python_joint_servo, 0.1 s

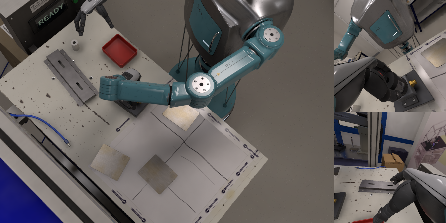R joints 78 48 -59 117 55 -77 84, 536 -139 183, 9 47 -88, 98 -20 0, 96, tips 15 -12 123, 21 106 124, 4 106 125. L joints 98 15 -92 50 127 -101 -107, 514 108 115, 0 0 -100, 82 57 0, 46, tips 15 -16 124, 21 -77 126, 4 -76 125. Torso joints 309. Base. Camera 733 593 1324, -23 -27 -94, -88 48 8
right.servo_j([1.370, 0.832, -1.026, 2.048, 0.968, -1.347, 1.475])
right.gripper.move(0.096)
right.move_thumb(0.015, -0.012, 0.123)
right.move_index(0.021, 0.106, 0.124)
right.move_middle(0.004, 0.106, 0.125)
left.servo_j([1.716, 0.260, -1.613, 0.866, 2.224, -1.770, -1.867])
left.gripper.move(0.046)
left.move_thumb(0.015, -0.016, 0.124)
left.move_index(0.021, -0.077, 0.126)
left.move_middle(0.004, -0.076, 0.125)
torso.move(0.309)
base.move(0.000, 0.000, 0.000)

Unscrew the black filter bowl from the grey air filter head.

right.servo_j([1.372, 0.831, -1.025, 2.048, 0.970, -1.350, 1.474])
left.servo_j([1.736, 0.424, -1.637, 1.107, 2.270, -1.497, -1.519])
left.gripper.move(0.029)
left.move_thumb(0.017, -0.048, 0.116)
left.move_index(0.020, -0.057, 0.121)
left.move_middle(0.004, -0.067, 0.122)
torso.move(0.308)
